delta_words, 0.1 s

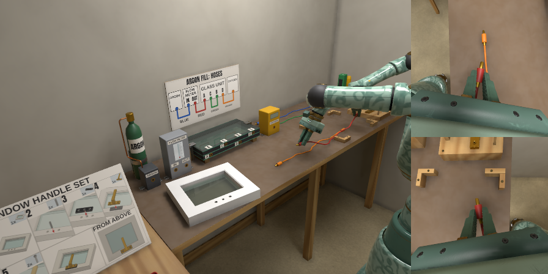R 819 657 1540, 31 87 39, 78 0 -63, 14. L 417 655 1243, -47 87 -17, -36 -1 93, 14. Base. Camera 749, -4 43 90, 100 9 0

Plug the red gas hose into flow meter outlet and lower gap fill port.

R left 16 up 13 near 12 ccw 9 close 14 L up 14 near 1 cw 9 close 13 B500500500
